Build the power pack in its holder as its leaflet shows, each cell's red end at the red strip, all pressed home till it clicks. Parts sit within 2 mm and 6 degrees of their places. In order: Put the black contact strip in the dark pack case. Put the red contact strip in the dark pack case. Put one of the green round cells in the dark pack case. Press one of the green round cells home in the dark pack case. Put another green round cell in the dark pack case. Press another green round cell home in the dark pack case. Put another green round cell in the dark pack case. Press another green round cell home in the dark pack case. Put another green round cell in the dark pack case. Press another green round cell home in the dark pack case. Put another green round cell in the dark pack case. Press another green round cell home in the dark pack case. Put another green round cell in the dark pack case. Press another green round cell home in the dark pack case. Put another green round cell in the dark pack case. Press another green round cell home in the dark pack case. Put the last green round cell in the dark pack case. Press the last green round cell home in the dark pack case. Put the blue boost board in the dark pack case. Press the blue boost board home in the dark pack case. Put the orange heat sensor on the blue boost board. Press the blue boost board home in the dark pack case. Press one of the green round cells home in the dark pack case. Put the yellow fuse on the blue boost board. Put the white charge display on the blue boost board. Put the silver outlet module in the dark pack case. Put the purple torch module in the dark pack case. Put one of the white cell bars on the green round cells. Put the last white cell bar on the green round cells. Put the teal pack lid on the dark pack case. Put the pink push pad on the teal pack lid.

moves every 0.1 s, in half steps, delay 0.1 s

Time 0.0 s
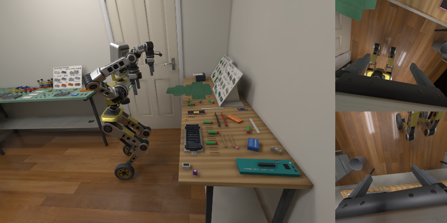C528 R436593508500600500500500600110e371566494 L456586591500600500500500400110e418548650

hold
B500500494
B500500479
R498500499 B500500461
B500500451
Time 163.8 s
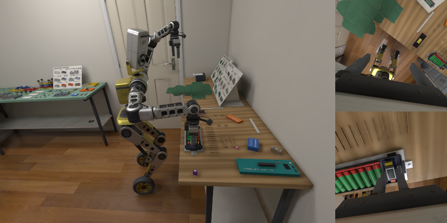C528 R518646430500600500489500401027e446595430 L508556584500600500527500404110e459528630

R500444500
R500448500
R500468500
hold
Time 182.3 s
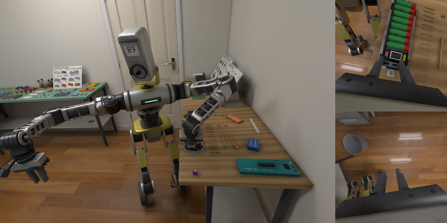C528 R349635369500600500400500491027e336595439 L514644425505587549599500489043e563573442

L499506504
L497506505
hold
L496506502
hold
L496506499
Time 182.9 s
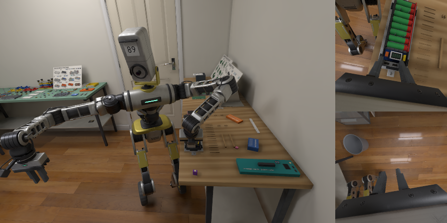C528 R349635369500600500400500491027e336595439 L514644425506587549599500490043e563573442

hold
L497508498
L500514500
L502520501
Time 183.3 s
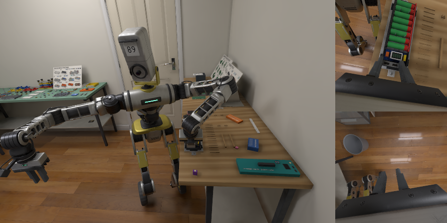C528 R349635369500600500400500491027e336595439 L514644425506586550599500489043e563573442

hold
hold
L502510501
L502498501
L502494501503500500500
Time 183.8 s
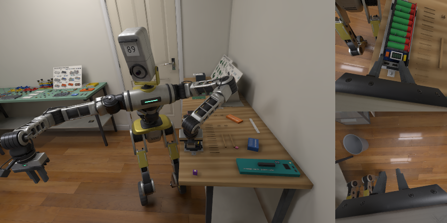C528 R349635369500600500400500491027e336595439 L514644425505587550599500489043e563573442

L502492501506500499500
L500494500506500499500
L500498500504500501500
hold
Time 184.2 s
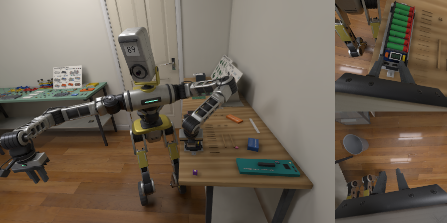C528 R349635369500600500400500491027e336595439 L514643425506585553599500489043e562573442

hold
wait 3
L500512500
L498524499
L499524502
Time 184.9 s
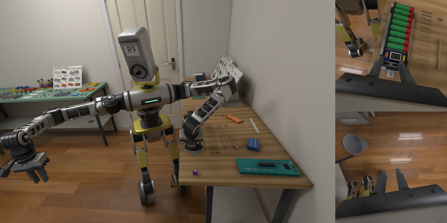C528 R349635369500600500400500491027e336595439 L514644425506585553599500489043e562574441

L500514500
L500506500
hold
L500504500500500500500
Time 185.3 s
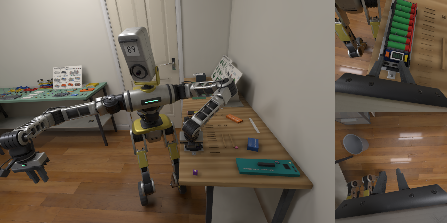C528 R349635369500600500400500491027e336594439 L514647425506584553599500489043e562575440

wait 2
L500502500
L501500498500500500510
L501500498500500500508
L501496498
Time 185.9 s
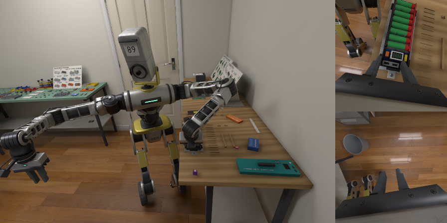C528 R349635369500600500400500491027e336595439 L514647425506584554599500489053e562575440

L499476494e498482503
L498456482497492500477
L494460449484462498500
L491478418471428497500
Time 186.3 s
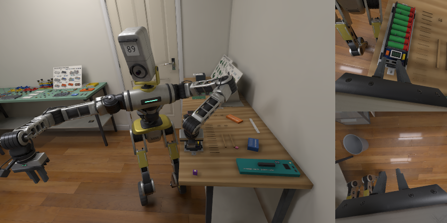C528 R349635369500600500400500491027e336594439 L514641422503585552600500495028e561572441

L492492404464410492500
L495500406462406485500
L498504408463404479500e490466508
L503504409470406474500e470460494
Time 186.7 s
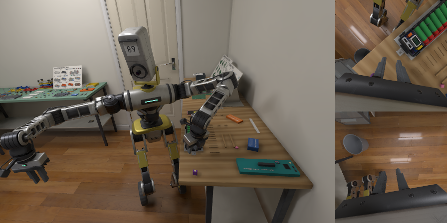C528 R349635369500600500400500491027e336594439 L513639402485596522582499558028e564569445

L506502409476412471500e450464477
L505504416482426473500
L504512442488454482500
L502520470496478492500
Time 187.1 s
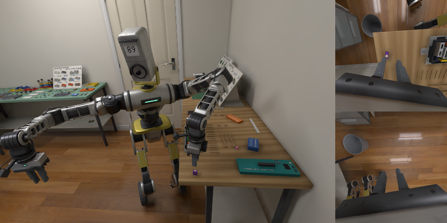C528 R349635369500600500400500491027e336594439 L514640384498600501535499594028e554562440

L501518491
L500512500e505512496
Le510512500
L500502500
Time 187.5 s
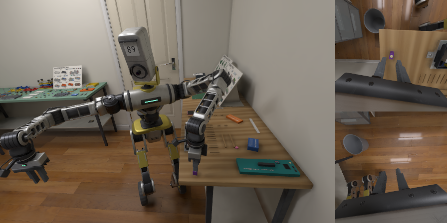C528 R349635369500600500400500491027e336594439 L514643382500600501529500596028e552563437

Le506508499
hold
L500500500498500499500
L500500500
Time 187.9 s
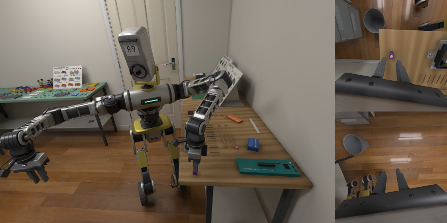C528 R349635369500600500400500491027e336594439 L514644382500600500530500596028e553565437

hold
hold
L500514500
L500528500
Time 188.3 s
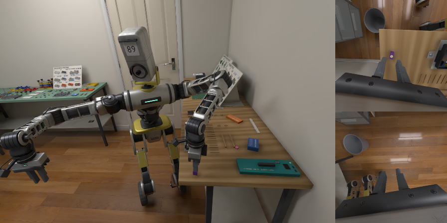C528 R349635369500600500400500491027e336594439 L514644381500600500530500596028e553565437

L499530502
L497522500
L500514500
L501508498
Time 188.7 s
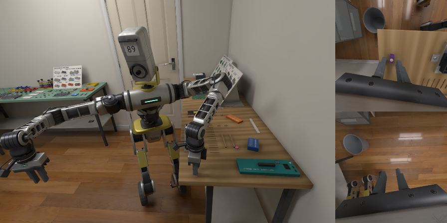C528 R349635369500600500400500491027e336594439 L514649382500600500530500596028e553567436

hold
hold
L500500500500500500472
hold
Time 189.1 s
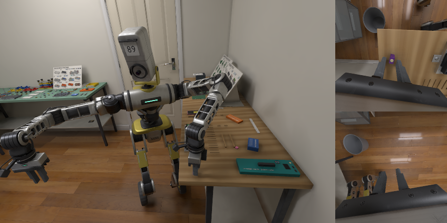C528 R349635369500600500400500491027e336594439 L514650381500600500530500596028e553568436

hold
hold
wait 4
L499478502
L501454506
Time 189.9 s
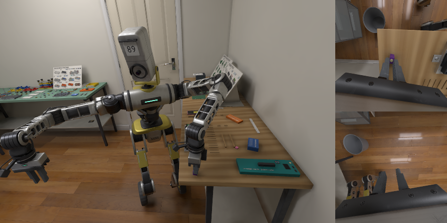C528 R349635369500600500400500491027e336594439 L514650381500600500530500596011e553568436

L507432525500498500500
L515426552502494501500
L522448584502488501500
L527482607500484500500
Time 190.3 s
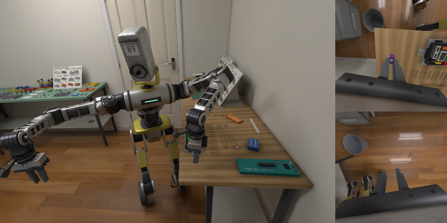C528 R349635369500600500400500491027e336594439 L516636389500600500527500596011e557561443

L530500617500482500500e567500582
L532502615503482500500e566516580
L527506600503486500500e557526572
L520512580503490500500e546532557
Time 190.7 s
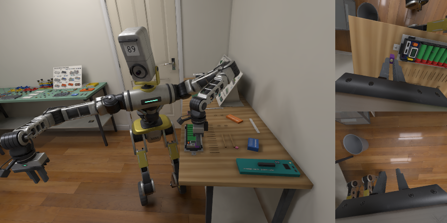C528 R349635369500600500400500491027e336594439 L522635413500600499514501599011e570559460

L513518548503494500500
L505522521
L501518506
L500510500500500500500
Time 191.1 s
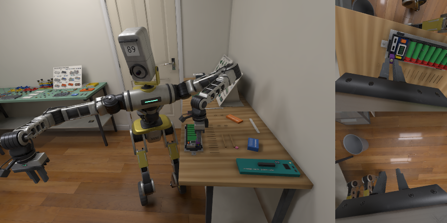C528 R349635369500600500400500491027e336594439 L524639422500600500511500599011e577564468

L501504498
hold
L500500500
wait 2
L500516500
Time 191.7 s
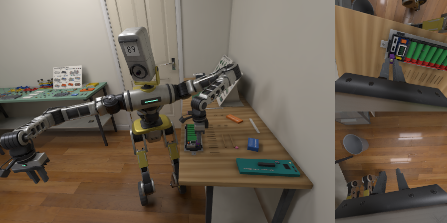C528 R349635369500600500400500491027e336594439 L524639422500600500511500599011e577565468

L501532498e504520488
L501534498e508528489
L500526500e507524493
L502518501
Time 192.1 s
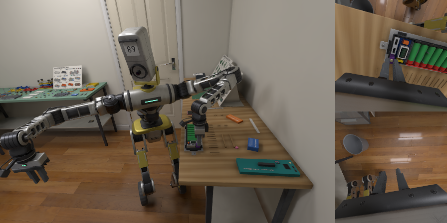C528 R349635369500600500400500491027e336594439 L524645422500600500511500599011e577568466

L500512500
L500508500
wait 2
L500502500
L500500500500500500510
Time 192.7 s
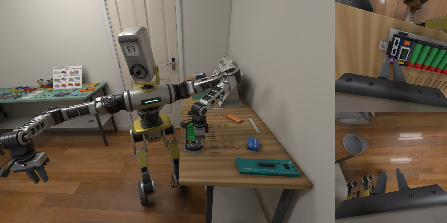C528 R349635369500600500400500491027e336594439 L524647422500600500511500599011e578570465

L500500500500500500506
hold
hold
L500496500
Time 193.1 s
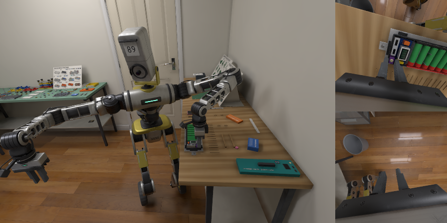C528 R349635369500600500400500491027e336594439 L524647422500600500511500599017e578570465

L504476501
L514454508500502500511
L547450523500514500500
L581460542500530500500
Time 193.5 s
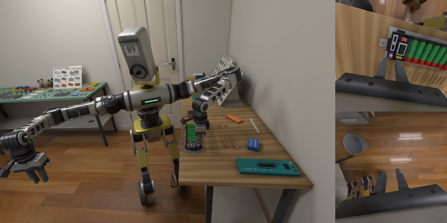C528 R349635369500600500400500491027e336594439 L527640423500600500512500599028e579569469

L601478554500542500500
L612494559500550500500
L617500560501558498500
L617502560501564498500
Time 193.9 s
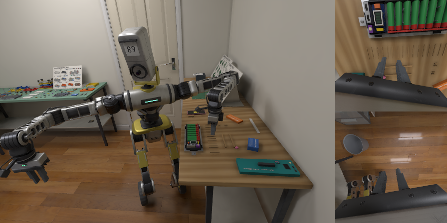C528 R349635369500600500400500491027e336594439 L549636435499600499543501590028e587581494

L615502559501566498500
L614502561501568498500
L617502560501570498500
L617502560501570498500e476530559
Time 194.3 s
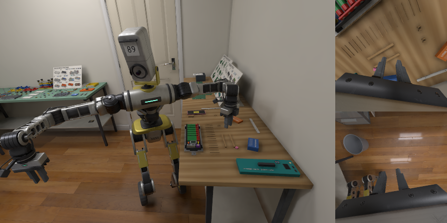C528 R349635369500600500400500491027e336594439 L574636448499600499581501559028e584600515

L617500560501566498500e479502551
L618500561501564498500e483484542
L618500561501558498500e487476532
L615502559500552497500e490478525
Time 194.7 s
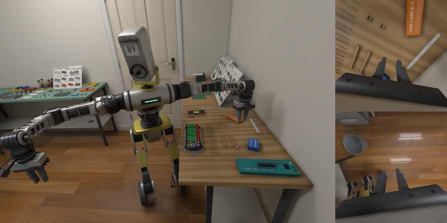C528 R349635369500600500400500491027e336594439 L598636461498600500599502514028e579603526

L601512551500542497500e496490509
L583524541500530497500
L552530524500516497500
L522530511
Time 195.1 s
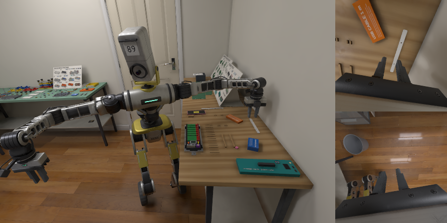C528 R349635369500600500400500491027e336594439 L618640471499600499599501487028e578600530

L506520502
L503512500501500498500
hold
L500502500
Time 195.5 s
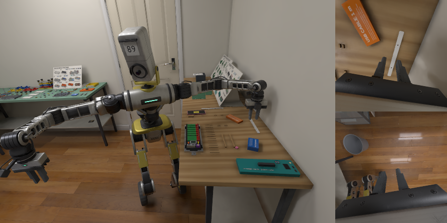C528 R349635369500600500400500491027e336594439 L619643472500600500599500486028e578600530

hold
L500500500
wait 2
L505524496
L510548492
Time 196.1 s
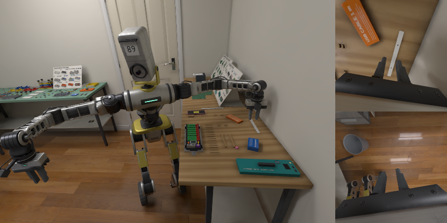C528 R349635369500600500400500491027e336594439 L619644472500600500599500486028e578600530

L510552492
L506540495
L503524500
L500512500500502500500
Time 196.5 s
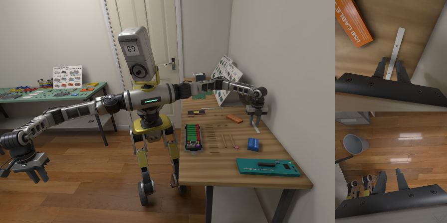C528 R349635369500600500400500491027e336594439 L621654471500600500599500486028e578599529

L500504500
hold
hold
L500500500500500500472
hold
